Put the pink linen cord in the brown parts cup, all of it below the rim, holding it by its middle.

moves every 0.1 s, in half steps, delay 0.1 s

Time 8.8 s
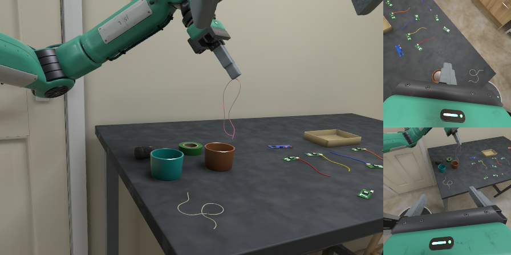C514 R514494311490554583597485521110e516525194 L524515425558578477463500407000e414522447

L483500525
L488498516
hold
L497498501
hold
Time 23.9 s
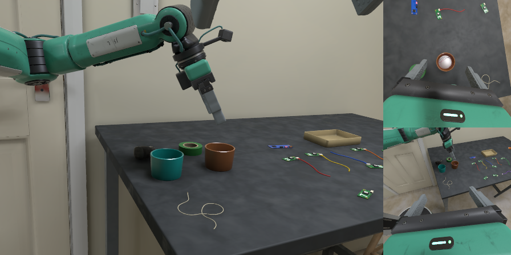C514 R514494311490554583597485521110e516525194 L516537429549587505510500400109e405516450

L481452496501500478500
L489470496501500487500
L495486497
L499494497499500497500
hold
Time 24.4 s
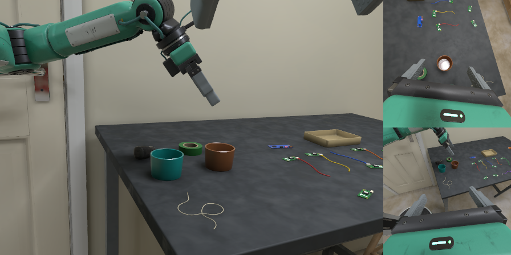C514 R514494311490554583597485521110e516525194 L513528428561579506510500400110e395510452

hold
hold
L498498499
L497498501
L499498502
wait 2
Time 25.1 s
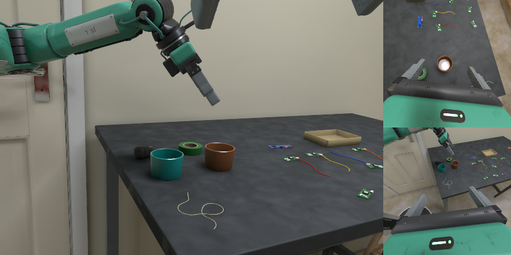C514 R514494311490554583597485521110e516525195 L513528429561579506510500400110e394510452

hold
hold
hold
hold
hold
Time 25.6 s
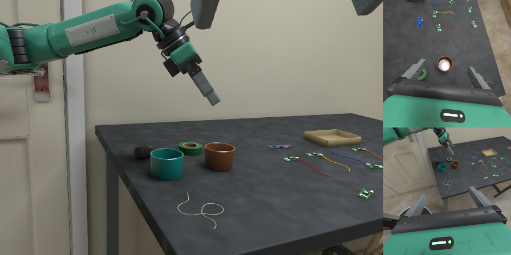C514 R514494311490554583597485521110e516525194 L513528429561579506510500400110e394510452

hold
hold
hold
hold
hold
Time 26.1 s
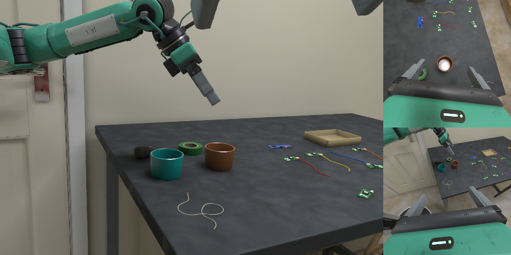C514 R514494311490554583597485521110e516525194 L513528429561579506510500400110e394510452

done
